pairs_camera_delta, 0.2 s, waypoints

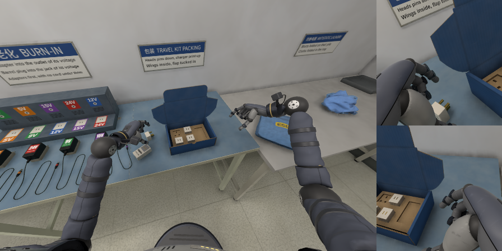R 231 -22 605, -64 64 41, -26 -69 67, 50, tips 15 2 125, 15 92 126, 7 43 74, -10 41 66, -21 39 60. L -204 39 625, 33 33 88, 3 93 -36, 52, tips 15 -1 124, 15 -92 125, 6 -43 74, -10 -40 66, -21 -39 59. Head 1 46. Camera 587, 0 -70 -72

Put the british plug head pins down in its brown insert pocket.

R: position x=+0 y=+0 z=+0 grip=-1 thumb thumb_x=+0 thumb_y=+0 thumb_z=+0 index index_x=+0 index_y=+0 index_z=+0 middle middle_x=+0 middle_y=+0 middle_z=+0 ring ring_x=+0 ring_y=+0 ring_z=+0 little little_x=+0 little_y=-1 little_z=-1 | L: position x=-17 y=-5 z=+8 rotation rx=-3.0 ry=+0.5 rz=-8.8 grip=-1 thumb thumb_x=+0 thumb_y=+0 thumb_z=+0 index index_x=+0 index_y=+0 index_z=+0 middle middle_x=+0 middle_y=+0 middle_z=+0 ring ring_x=+0 ring_y=+0 ring_z=+0 little little_x=-1 little_y=+0 little_z=+0
